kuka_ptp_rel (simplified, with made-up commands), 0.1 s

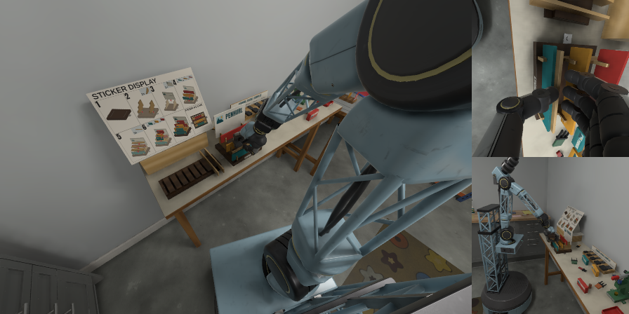R joints -14 -1 -22 137 31 25 -58, 555 -15 947, 40 17 -90, 83 35 43, 6, tips 0 2 168, 30 32 179, 0 32 178, -30 32 178. Torso joints 358. Base. Camera 16 182 1508, 65 -18 -74, -27 -96 0

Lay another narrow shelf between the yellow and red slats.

PTP_REL {A1 0.01, A2 -0.80, A3 -0.06, A4 0.60, A5 1.14, A6 -0.81, A7 -1.06}
GRIP(6.6)
